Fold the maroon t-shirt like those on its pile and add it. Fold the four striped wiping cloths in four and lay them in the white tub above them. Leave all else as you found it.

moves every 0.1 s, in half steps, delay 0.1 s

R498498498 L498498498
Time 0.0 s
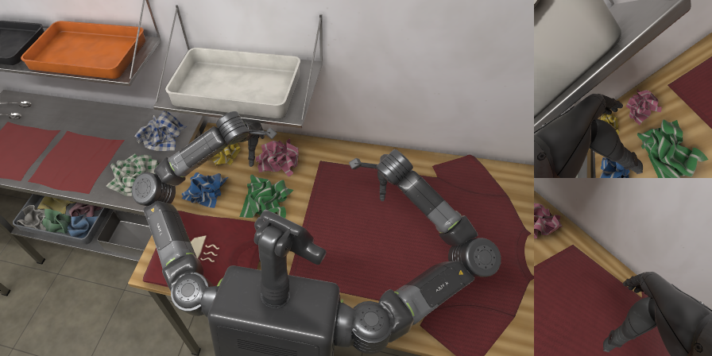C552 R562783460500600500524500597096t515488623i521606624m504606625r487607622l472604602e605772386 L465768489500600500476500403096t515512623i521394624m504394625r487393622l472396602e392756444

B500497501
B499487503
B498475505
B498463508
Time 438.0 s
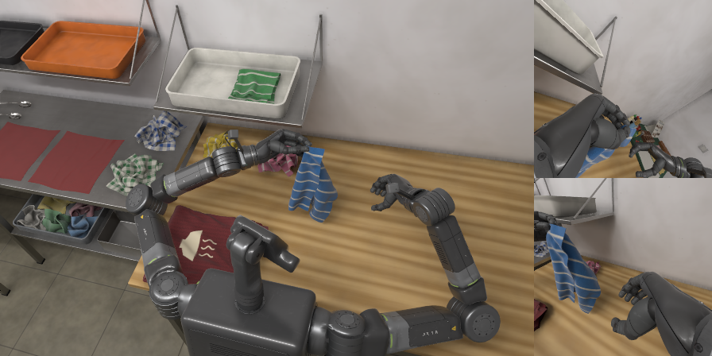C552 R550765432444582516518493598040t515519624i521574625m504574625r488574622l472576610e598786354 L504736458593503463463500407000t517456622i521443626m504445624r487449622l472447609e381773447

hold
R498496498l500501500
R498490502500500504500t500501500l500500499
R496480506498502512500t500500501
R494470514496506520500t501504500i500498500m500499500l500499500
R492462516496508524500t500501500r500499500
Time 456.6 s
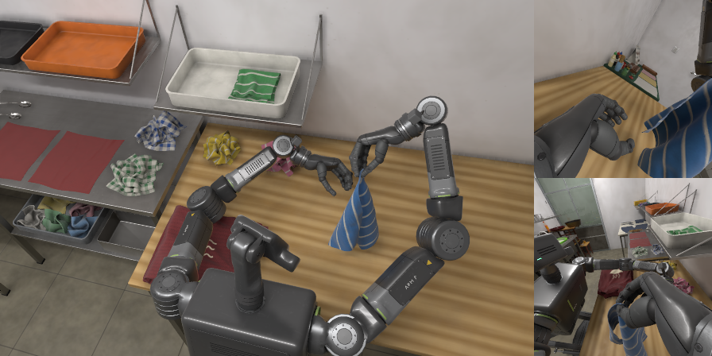C552 R537730427465571438413500549000t515544622i522556625m504556625r487552622l473554609e580743386 L530786458535542416408500462037t515479624i521427625m504428625r487427622l472425609e426786450

hold
L498500498
hold
hold
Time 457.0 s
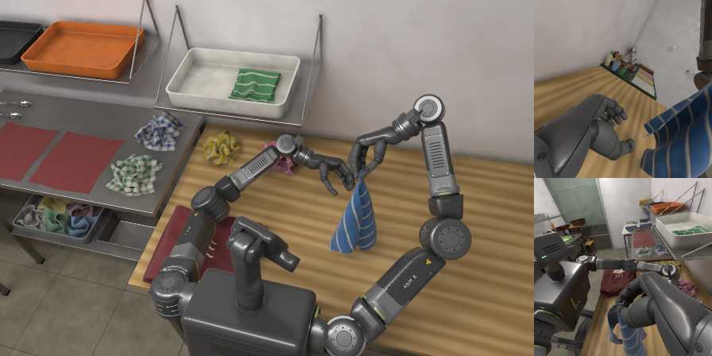C552 R537730426466571438412500548000t515544622i522556625m504556625r487552622l473554609e580742385 L530786458533542416407500464037t515479624i521427625m504428625r487427622l472425609e428786450

hold
hold
L496496498
L494496498
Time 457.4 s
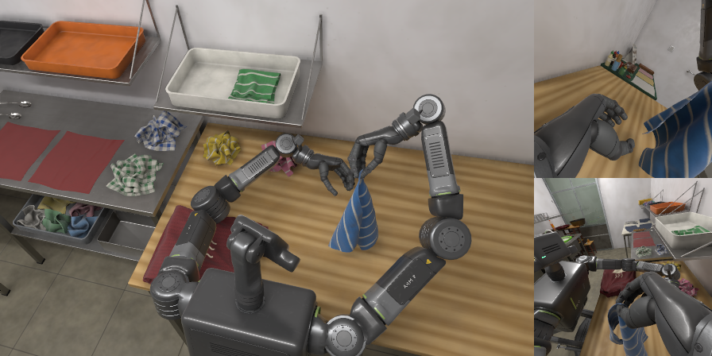C552 R537730427466571438412500548000t515544622i522556625m504556625r487552622l473554609e580742385 L530786458533542416407500464037t515479624i521427625m504428625r487427622l472425609e427786450

hold
hold
hold
hold
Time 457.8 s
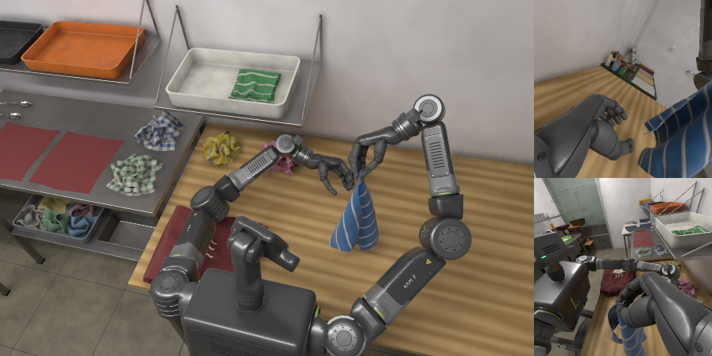C552 R537730427466571438412500548000t515544622i522556625m504556625r487552622l473554609e580742385 L530785458533542416407500464037t515479624i521427625m504428625r487427622l472425609e427786450

hold
hold
hold
hold
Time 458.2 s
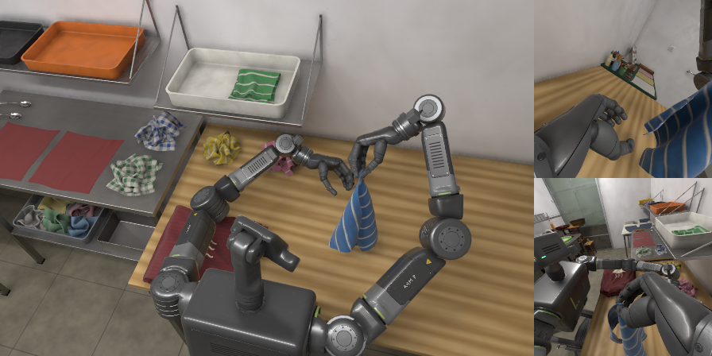C552 R537730427466571438412500548000t515544622i522556625m504556625r487552622l473554609e580742385 L530785458533542416407500464037t515479624i521427625m504428625r487427622l472425609e427786450

hold
hold
hold
hold
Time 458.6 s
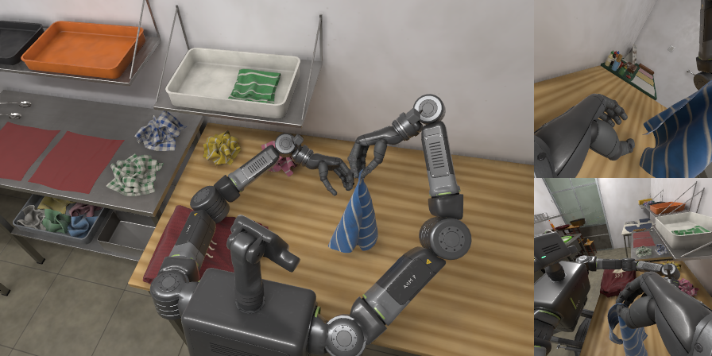C552 R537730427466571438412500548000t515544622i522556625m504556625r487552622l473554609e580742385 L530785458533542416407500464037t515479624i521427625m504428625r487427622l472425609e427786450

hold
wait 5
L500502488500498500500m500499500r500501500l500501500
L502506474500494500500t500495499i500502499m500501500r500502500l500502500
L503510460500490500500t500498500i500502500
